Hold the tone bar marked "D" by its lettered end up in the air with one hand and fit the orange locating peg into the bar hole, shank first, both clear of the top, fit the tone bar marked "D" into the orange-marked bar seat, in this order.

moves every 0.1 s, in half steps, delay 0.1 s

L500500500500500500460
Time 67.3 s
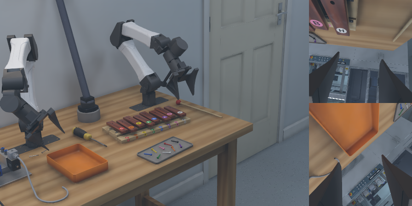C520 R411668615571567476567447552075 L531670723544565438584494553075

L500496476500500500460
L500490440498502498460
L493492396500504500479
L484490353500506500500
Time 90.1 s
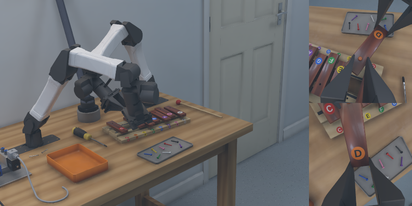C520 R480673656518593531591472532029 L467664676563563454431518430033

R496496506498500504500 L464470621499476540520
R496506524493494509500 L492476649500462560500
R493518547487486515500 L517476661499448578500
R485526579477476522500 L529482662496440590500
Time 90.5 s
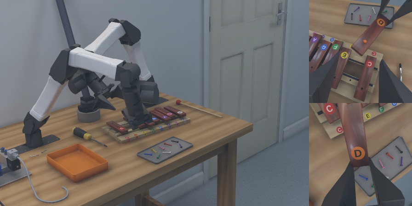C520 R480673656518593531591472532029 L459661686557569455432510428075

R479530606470466528500 L522498657498438596500
R474538614466464532500 L514514647502442590500
R473548604464466532500 L505520636503448582500
R474562568470478528500 L499520612507456568500
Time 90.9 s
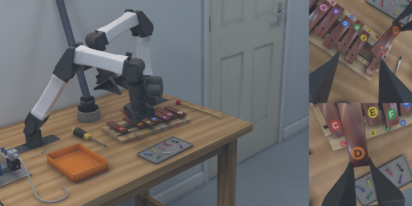C520 R478675670507597523586482548029 L463656705535585461452481415075

R478572530478490524500 L500516588506466554500
R484564503 L498514558507474538500
R487554487 L497514538
hold
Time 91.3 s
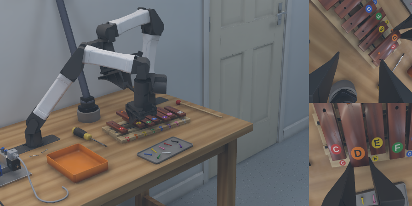C520 R476681680496599513581496559029 L464657718515592465473470409075

hold
hold
hold
R499522492498504504500
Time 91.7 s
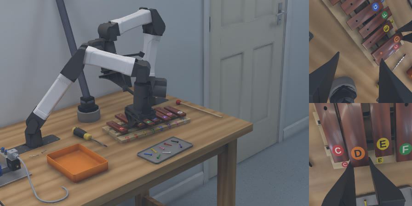C520 R475684680494599511581498559029 L464658719513594467478470407075

R497522492
hold
R499524490494506506500 L499508508
R503524488492508507500
R503526486490510507500
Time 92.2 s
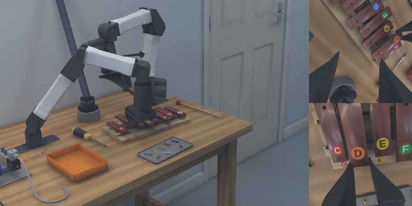C520 R475684680494599511581498559029 L464658720513594467478470407075

R503526486
R503522488492508507500
hold
hold
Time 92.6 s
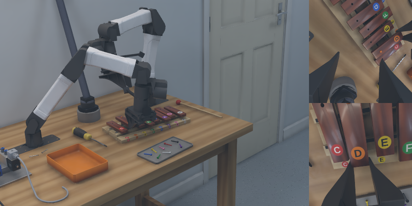C520 R475686679493599508582501557029 L464658720513594467478471407075

hold
hold
R506512494
R506510494498504502500
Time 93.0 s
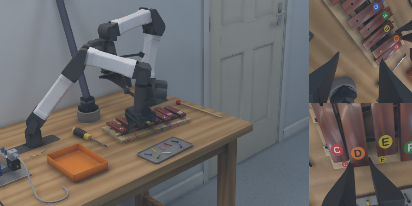C520 R475686678492599508582502557029 L464658720513594467478471407075

R506504496504500496500
R508496495507498489500
R508500495511496487500
R506504496513494487500
R508500497
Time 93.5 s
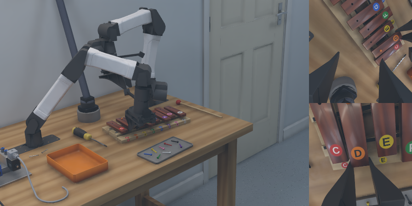C520 R475688678493599509582501557029 L464658720513594467478471407075

R510492499509494485500
hold
R508484497
hold
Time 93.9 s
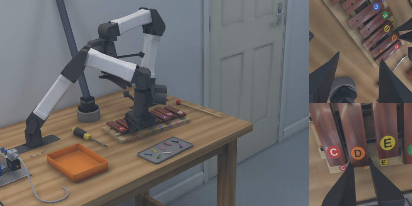C520 R475690678495599513582497558029 L464658720513594467478471407075

hold
R506488500502498494510
R504492502500500496506
R504494502500500498500
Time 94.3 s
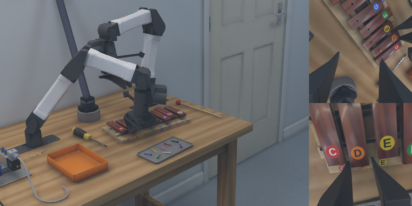C520 R475690678495599513581496558036 L464658720513594467478471407075

hold
R504494502
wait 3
R508476495497500492500 L498502504500500502460
R510460493495500486500 L500498500500500502460
R513446489493500482500 L500498498500500500460
